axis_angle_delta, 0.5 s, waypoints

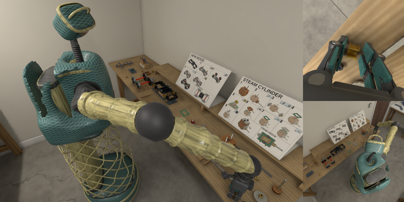R 720 -692 24, -1 -1 -100, 71 70 -1, 36. Base. Camera 266 -975 883, 16 79 -60, 97 -22 -4

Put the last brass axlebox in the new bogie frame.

position: 0.0 -0.1 -0.3; rotation: 0.29 -0.14 0.95 0.9
